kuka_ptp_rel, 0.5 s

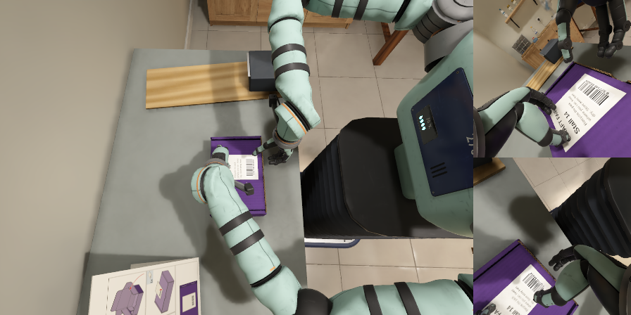R joints 80 41 -84 121 97 -87 -61, 374 -40 924, 66 15 -74, -75 2 -66, 50, tips 12 8 104, 18 71 105, 3 71 105. L joints 62 27 -58 78 101 -69 -17, 488 -22 887, 1 0 -100, -5 100 0, 42, tips 13 -13 105, 18 -67 105, 3 -67 105. Torso joints 286. Base. Camera 445 182 1533, 1 -33 -94, -100 -3 0

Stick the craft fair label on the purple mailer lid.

R: PTP_REL {A1 -4.33, A2 3.88, A3 6.55, A4 -28.18, A5 41.12, A6 -8.21, A7 -41.64}
R: GRIP(75.8)
R: SET_thumb({thumb_x 0.0, thumb_y -6.1, thumb_z 0.0})
R: SET_index({index_x 0.0, index_y 6.9, index_z 0.2})
R: SET_middle({middle_x 0.0, middle_y 6.8, middle_z 0.1})
L: PTP_REL {A1 -0.05, A2 0.09, A3 0.02, A4 0.13, A5 -0.01, A6 0.01, A7 0.01}
L: GRIP(44.1)
L: SET_thumb({thumb_x 0.2, thumb_y 0.9, thumb_z -0.2})
